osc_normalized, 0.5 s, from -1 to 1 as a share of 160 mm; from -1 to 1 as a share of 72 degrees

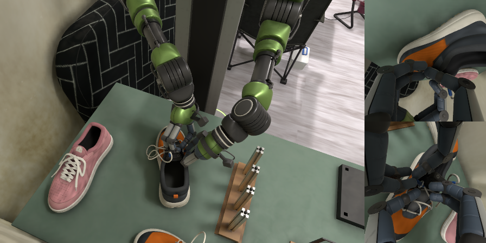R 462 11 109, 66 1 -75, 64 -53 56, 14, tips 0 -17 130, 12 15 130, -12 14 131. L 461 43 104, -11 -49 -87, 91 -39 10, 0, tips 0 7 129, 12 -5 130, -12 -7 131. Base. Camera 810 71 790, -55 -8 -83, -22 98 4

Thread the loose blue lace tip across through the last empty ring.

[-0.001, -0.002, 0.002, 0.000, 0.000, 0.000, 0.79, 0.000, 0.000, 0.000, 0.000, 0.000, 0.000, 0.000, 0.000, 0.000, -0.002, 0.017, 0.001, 0.024, 0.005, 0.002, 1.00, 0.000, 0.000, 0.000, 0.000, 0.000, 0.000, 0.000, 0.000, 0.000, 0.000, 0.000, 0.000]
